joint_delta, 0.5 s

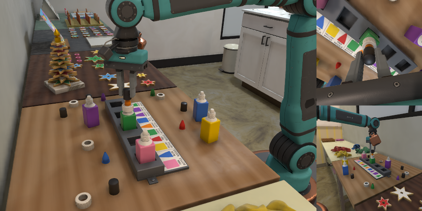R joints -9 6 92 0 82 122, 715 109 146, 0 0 -100, 92 -38 0, 23. Base. Camera 717 821 454, -11 -89 -44, -99 12 2

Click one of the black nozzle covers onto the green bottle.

R500504530500466500490
